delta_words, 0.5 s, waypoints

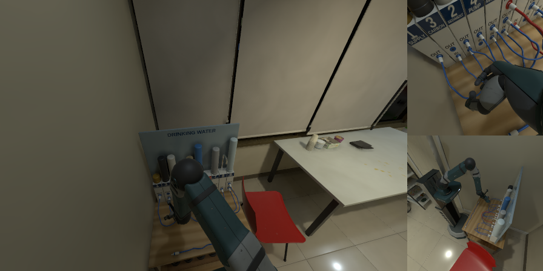R -215 859 429, -78 63 -1, 44 56 70, 8, tips 18 30 107, 18 64 108, 7 43 74. Camera 1775, 0 54 84, 100 0 0

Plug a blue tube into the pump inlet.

R right 61 down 60 near 100 tipaway 23 ccw 28 tipright 8t500500500i500500500m500501499
